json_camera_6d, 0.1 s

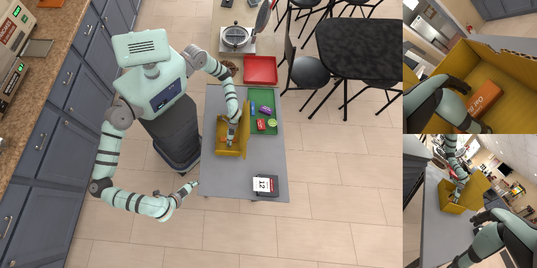R -59 265 901, 16 26 95, 75 -65 5, 81, tips 13 -10 103, 18 89 104, 3 90 105. L 177 36 1224, 3 38 92, 9 -92 38, 73, tips 13 3 105, 18 -82 105, 3 -82 105. Base. Camera 1171, -3 -38 -93
{"right": {"position": [-0.059, 0.265, 0.901], "rotation": [-0.636, -0.709, 0.306, 0.754, -0.655, 0.051], "gripper": 0.081, "thumb": [0.013, -0.010, 0.103], "index": [0.018, 0.089, 0.104], "middle": [0.003, 0.090, 0.105]}, "left": {"position": [0.177, 0.036, 1.224], "rotation": [-0.996, -0.070, 0.062, 0.089, -0.922, 0.376], "gripper": 0.073, "thumb": [0.013, 0.003, 0.105], "index": [0.018, -0.082, 0.105], "middle": [0.003, -0.082, 0.105]}, "base": [0.000, 0.000, 0.000]}

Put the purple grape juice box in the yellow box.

{"right": {"position": [-0.059, 0.265, 0.901], "rotation": [-0.636, -0.709, 0.305, 0.755, -0.654, 0.052], "gripper": 0.081, "thumb": [0.013, -0.010, 0.103], "index": [0.018, 0.089, 0.104], "middle": [0.003, 0.090, 0.105]}, "left": {"position": [0.177, 0.035, 1.221], "rotation": [-0.996, -0.070, 0.062, 0.089, -0.922, 0.376], "gripper": 0.073, "thumb": [0.013, 0.003, 0.105], "index": [0.018, -0.082, 0.105], "middle": [0.003, -0.083, 0.105]}, "base": [0.000, 0.000, 0.000]}
